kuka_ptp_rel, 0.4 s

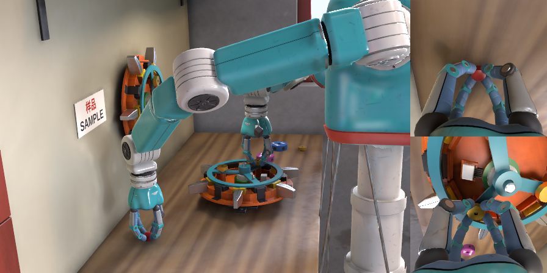R joints 42 36 -64 120 53 -97 115, 312 -134 99, 0 1 -100, 84 -54 0, 21, tips 0 -17 123, 13 0 122, 0 17 122, -22 0 124. L joints 77 23 -112 56 -74 50 -74, 524 171 15, 0 -1 -100, -48 -88 1, 16, tips 0 14 122, 14 0 123, 0 -15 123, -15 0 123. Torso joints 574. Base. Camera 98 1233 592, 24 -93 -29, -97 -24 -5

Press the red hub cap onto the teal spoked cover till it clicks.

R: PTP_REL {A1 5.37, A2 2.52, A3 -5.85, A4 0.19, A5 3.63, A6 5.35, A7 -30.83}
R: GRIP(29.5)
R: SET_thumb({thumb_x 0.0, thumb_y -8.5, thumb_z 2.3})
R: SET_index({index_x 10.2, index_y 0.0, index_z 3.5})
R: SET_middle({middle_x 0.0, middle_y 10.0, middle_z 2.6})
R: SET_ring({ring_x -13.0, ring_y 0.0, ring_z 3.6})
L: PTP_REL {A1 0.04, A2 -0.02, A3 -0.03, A4 0.06, A5 -0.02, A6 0.00, A7 0.09}
L: GRIP(1.3)
